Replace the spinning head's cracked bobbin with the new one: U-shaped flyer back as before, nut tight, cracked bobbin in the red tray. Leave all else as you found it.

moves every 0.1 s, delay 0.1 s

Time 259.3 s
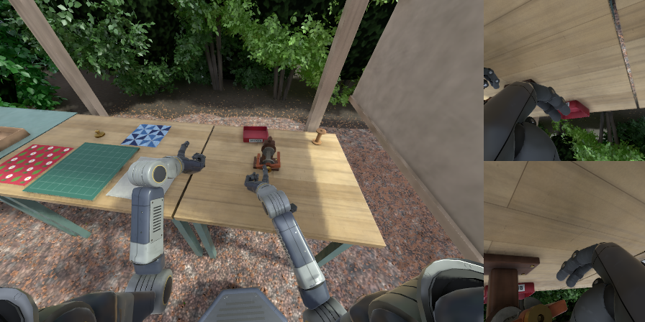C546 R518635361514500599445583508049t511513625i524576626m506576625r490540566l479539559e550638243 L452606363503500600455411502060t515491624i524416625m506416625r490460566l479461560e441633260

R505513498500500505500t503506500
R511508498500500505500t505504500
R514503498501500505500t505501500
R515496498502500505500t506499500
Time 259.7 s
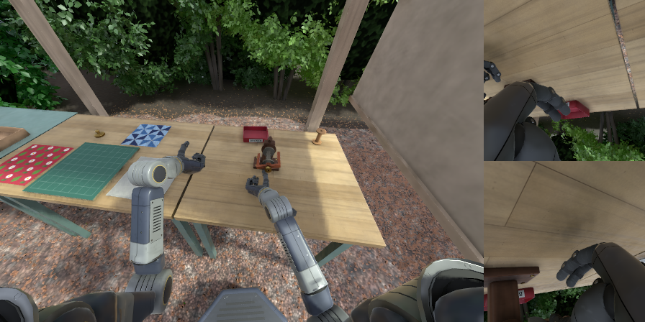C546 R520640360514501599440579508040t511522624i524576626m506576625r490540566l479539559e552638240 L452606363503500600455411502060t515491624i524416625m506416625r490460566l479461560e441633260

R515490498501500504500t505496500
R511484499501500504500t503493500
R506481499502500505500t500491501
R498482500501500505500t496491501
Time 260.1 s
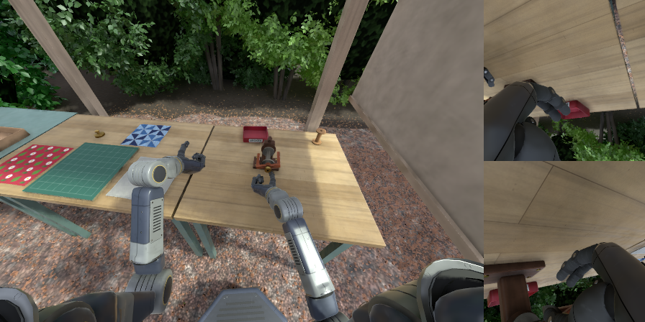C546 R525637359514500599434575509040t521522624i524576626m506576625r490540566l479539559e552638237 L452606363503500600455411502060t515491624i524416625m506416625r490460566l479461560e440633260

R491485500500500504500t494493500
R485489501501500504500t494497500
R483496501501500504500t494500500
R485504501500500504500t496503500
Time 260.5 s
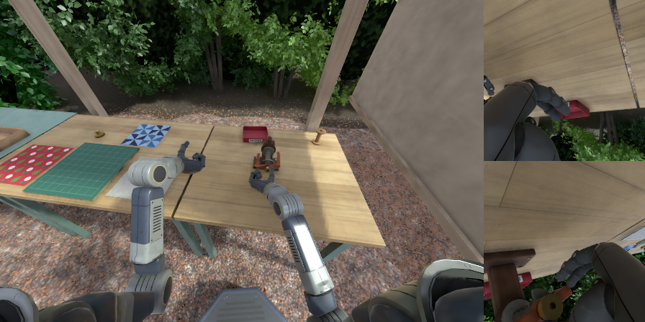C546 R521631360514500599429570510050t515512624i524576626m506576625r490540566l479539559e551638239 L452606363503500600455411502060t515491624i524416625m506416625r490460566l479461560e440633260

R487508500501500504500t498505500
R491512500501500504500t501506500
R497514499500500504500t503506500
R504514498500500505500t504506500
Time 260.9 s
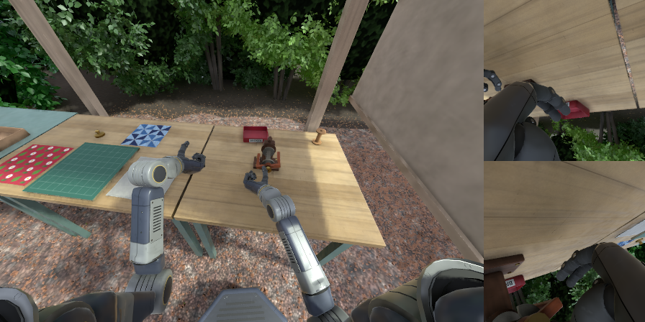C546 R516635361514500599425565511048t510514624i524576626m506576625r490540566l479539559e552638240 L452606363503500600455411502060t515491624i524416625m506416625r490460566l479461560e440633260

R510511498501500505500t505504500
R515505498501500504500t505501500
R517498498501500504500t505499500
R516491498501500505500t504496501
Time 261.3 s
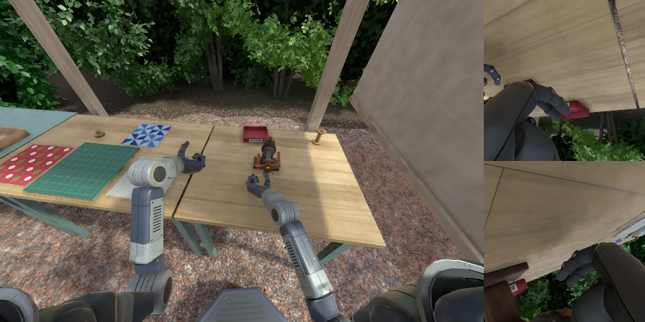C546 R520639360514500599421560511039t515523624i524576626m506576625r490540566l479539559e552638236 L452606363503500600455411502060t515491624i524416625m506416625r490460566l479461560e441633260

R513485498501500505500t502494501
R507482499501500504500t499492501
R501482500501500504500t496492501
R498487500t493494500
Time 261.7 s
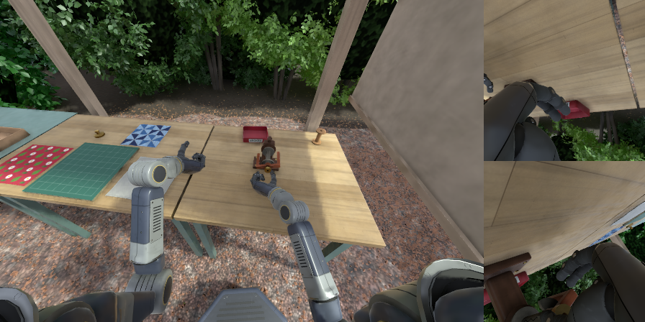C546 R524633359514500599416553512046t521516625i524576626m506576625r490540566l479539559e552637235 L452606363503500600455411502060t515491624i524416625m506416625r490460566l479461560e440633260

R498495499t492498500
Rt494501499
Rt496502499
Rt498503500
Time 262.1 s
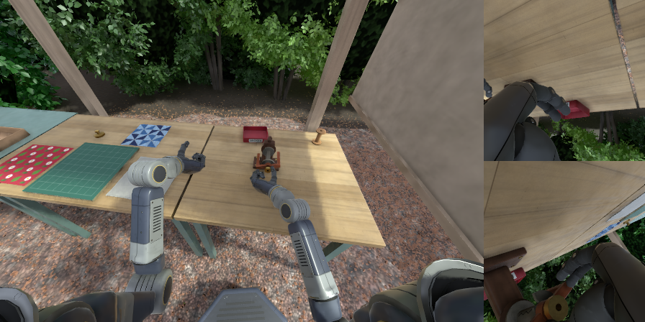C546 R524632360514500599416553512049t514513624i524576626m506576625r490540566l479539559e552637235 L452606363503500600455411502060t515491624i524416625m506416625r490460566l479461560e440633260

R495497500t499504500
R490493501t500505500
R486496501t501506500
R484502501t501507500
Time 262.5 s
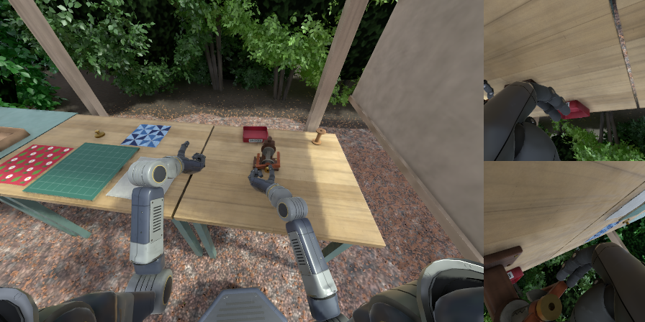C546 R520630360514500599416553512047t512514624i524576626m506576625r490540566l479539559e552638237 L452606363503500600455411502060t515491624i524416625m506416625r490460566l479461560e440633260

R486508501t502506500
R491512500t503505500
R498514499t504504500
R503514498t504502500
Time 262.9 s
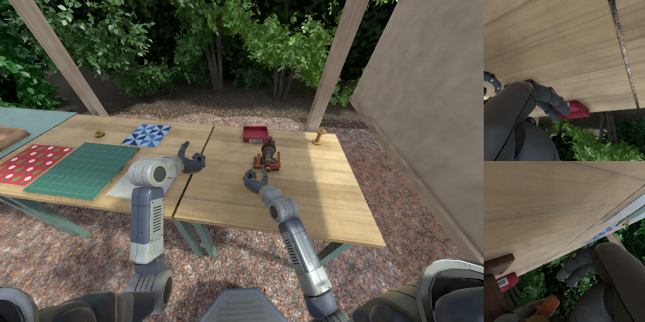C546 R516634361514500599416553512043t512519624i524576626m506576625r490540566l479539559e552638238 L452606363503500600455411502060t515491624i524416625m506416625r490460566l479461560e440633260

R509511498t505501500
R514507498t504498500
R516500498t503496500
R515494497
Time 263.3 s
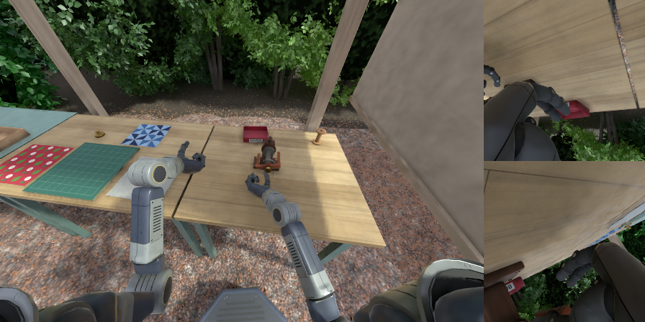C546 R519638360514501599416553511039t517523624i524576626m506576625r490540566l479539559e552637235 L452606363503500600455411502060t515491624i524416625m506416625r490460566l479461560e440633260

R513488498t500493500
R508484499t498492501
R501483499t496493501
R495485500t493495500
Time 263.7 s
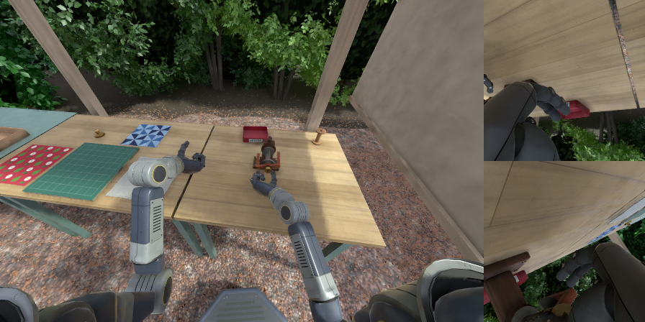C546 R524634359514500599416553512045t521517624i524576626m506576625r490540566l479539559e552637234 L452606363503500600455411502060t515491624i524416625m506416625r490460566l479461560e440633260

R488490500500500500500t493499500
R484494501t494501499
R484501501t496504500
R486507500t499505500
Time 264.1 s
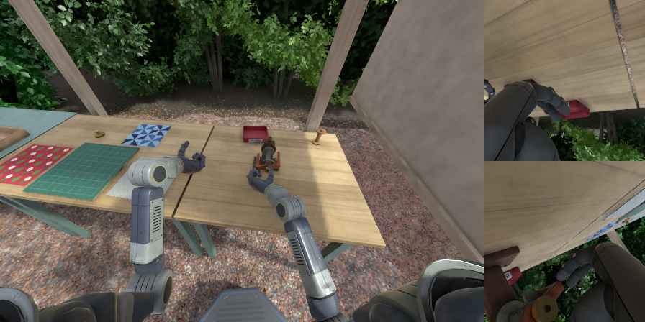C546 R519630360514500599416553512050t513512624i524576626m506576625r490540566l479539559e552638237 L452606363503500600455411502060t515491624i524416625m506416625r490460566l479461560e440633260

R490512500t501505500
R495514500t503505500
R502515499t504505500
R508513498t505503500
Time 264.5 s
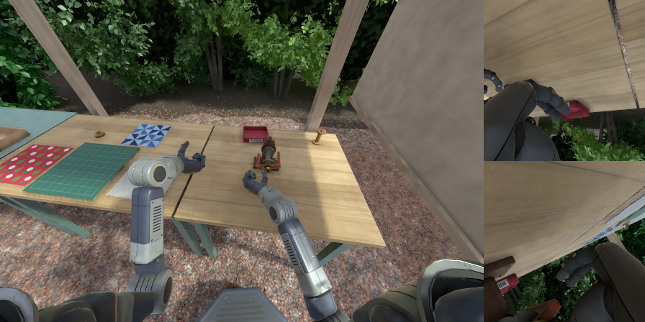C546 R515635361514500599416553512044t510518624i524576626m506576625r490540566l479539559e552638238 L452606363503500600455411502060t515491624i524416625m506416625r490460566l479461560e441633260

R514508497t506500500
R517502497
R517495498t504495501
R515489498t502494501
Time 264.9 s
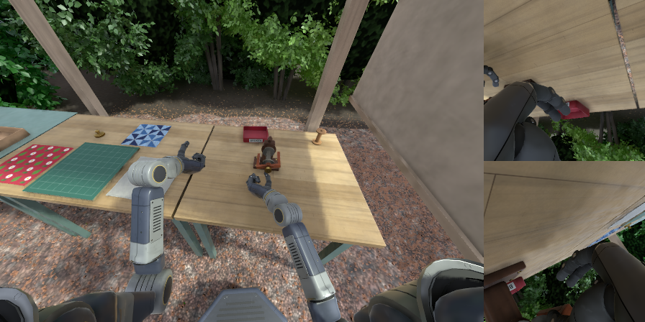C546 R520638359514501599416553511039t517523623i524576626m506576625r490540566l479539559e553637234 L452606363503500600455411502060t515491624i524416625m506416625r490460566l479461560e440633260

R510484499t499492501
R504482499t497493501
R496484500t494494500
R490488500t493498500
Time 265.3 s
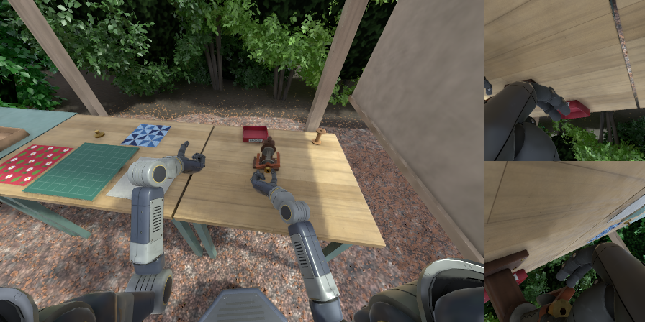C546 R524632359514500599416553512047t520515625i524576626m506576625r490540566l479539559e552637234 L452606363503500600455411502060t515491624i524416625m506416625r490460566l479461560e440633260

R485493501t494501500
R484499501t495504500
R485506500t497506500
R488510500t500506500
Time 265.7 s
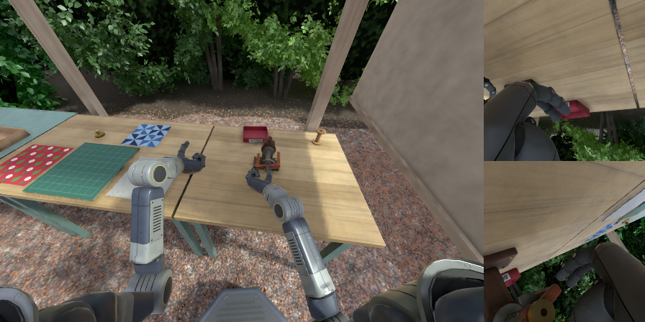C546 R518630360514500599416553512049t512513625i524576626m506576625r490540566l479539559e552638237 L452606363503500600455411502060t515491624i524416625m506416625r490460566l479461560e440633260

R490507500t502506500
R492499501t504504500
R499490500t503501500
R509485497t502499500
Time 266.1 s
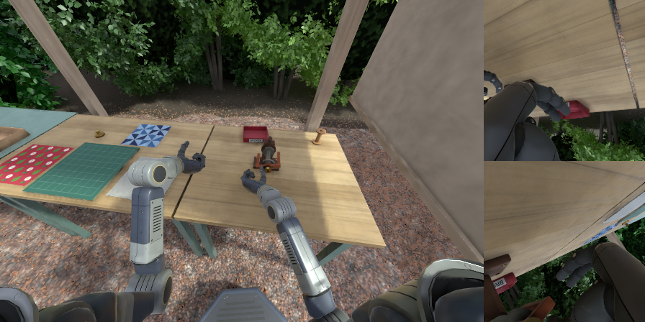C546 R514632361514500599416553512043t513518625i524576626m506576625r490540566l479539559e552638238 L452606363503500600455411502060t515491624i524416625m506416625r490460566l479461560e440633260

R518487496
R522493496
R523501496
R522507496
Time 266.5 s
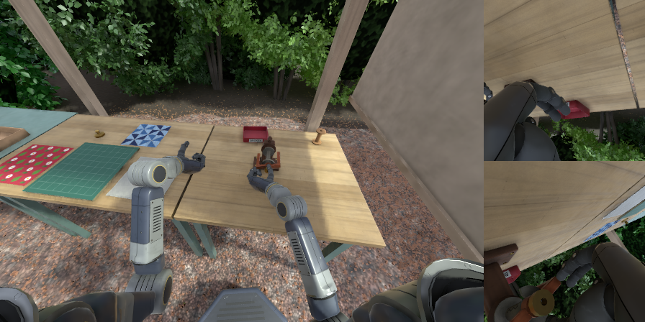C546 R522628359514500599416553512044t515517625i524576626m506576625r490540566l479539559e552638237 L452606363503500600455411502060t515491624i524416625m506416625r490460566l479461560e440633260

R514506497
hold
hold
hold
Rt500506500i500494500m500495500
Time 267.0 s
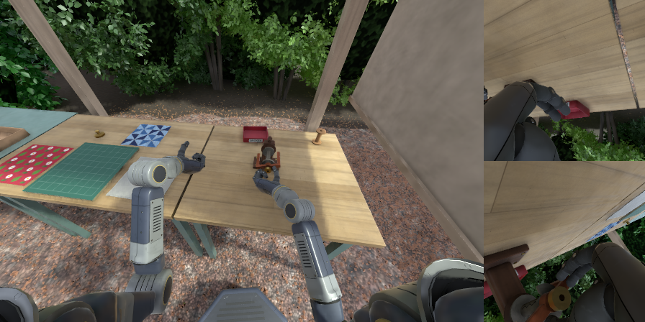C546 R526630359514500599416553512045t515517625i524576626m506576625r490540566l479539559e552637234 L452606363503500600455411502060t515491624i524416625m506416625r490460566l479461560e440633260

hold
R501499499i500494500m500495500
Rt500505500i500494500m500495500
Rt500505500i500494500m500495500
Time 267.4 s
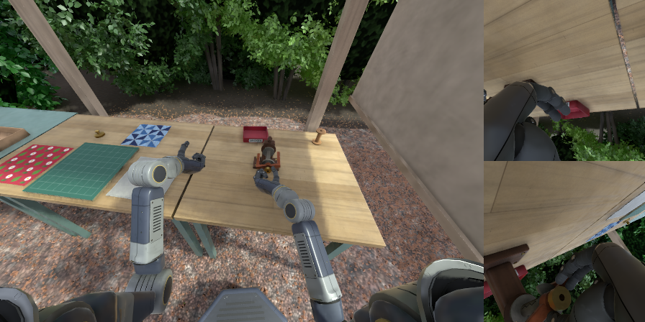C546 R526630359514500599416553512033t515523625i524570626m506571625r490540566l479539559e552637234 L452606363503500600455411502060t515491624i524416625m506416625r490460566l479461560e440633260

Rt500505500i500494500m500495500
Rt500506500i500494500m500495500
Rt500500499i500494500m500495500
Ri500499499m500495500
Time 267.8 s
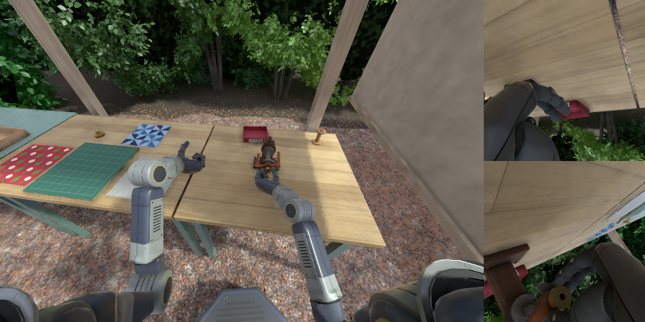C546 R526630359514500599416553512024t515527625i524564626m506565625r490540566l479539559e552637234 L452606363503500600455411502060t515491624i524416625m506416625r490460566l479461560e440633260

Rt501506499i499496499m500499500
Rt501516497i499493498m500496498r500500498l500500499
Rt502524494i498489497m500493497r500500497l501500497
R499500499499500491500t502523493i498489496m500492496
R498500499497499473500t502522493i498487496m500490496r500500497
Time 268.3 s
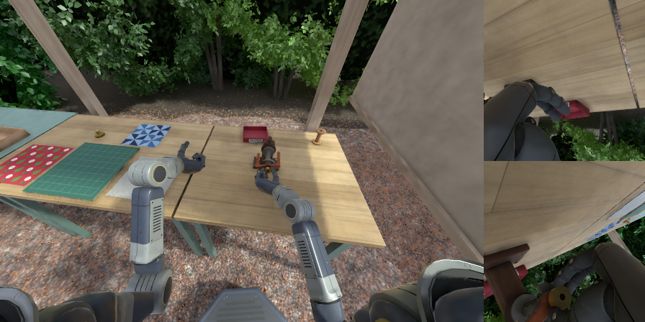C546 R526630359514500599417555512021t515528625i524563626m506564625r490540564l479539557e552637234 L452606363503500600455411502060t515491624i524416625m506416625r490460566l479461560e440633260

R498500498494499459500t502523493r500500497l501501498
R498501498493500452500t502525492i498487496m500490496l501501498
R499500498493501448500r500500497l500500498
R499500497492501447500l500500498
